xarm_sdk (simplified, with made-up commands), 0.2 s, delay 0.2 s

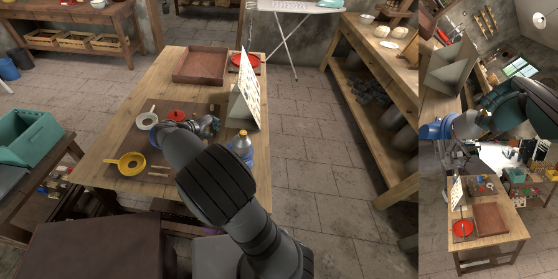R 501 88 232, 20 -44 -87, 59 -66 47, 16, tips 12 25 104, 18 54 106, 3 53 105. Base. Head -6 49. Camera 17 152 740, 66 -7 -75, -10 -99 0
arm.set_servo_cartesian([501.4, 88.0, 231.6, 151.6, 7.3, 37.7])
arm.set_gripper_position(170)
arm.move_thumb(12.2, 25.0, 103.8)
arm.move_index(18.2, 53.9, 105.9)
arm.move_middle(3.5, 53.4, 105.0)
base.move(0.0, 0.0, 0.0)
head.move(-5.8, 48.8)

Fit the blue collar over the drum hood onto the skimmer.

arm.set_servo_cartesian([525.9, 199.9, 231.5, 140.9, 3.0, 55.4])
arm.set_gripper_position(174)
arm.move_thumb(12.3, 24.8, 104.9)
arm.move_index(17.8, 53.3, 105.2)
arm.move_middle(3.5, 53.7, 104.8)
base.move(0.1, 0.1, 0.0)
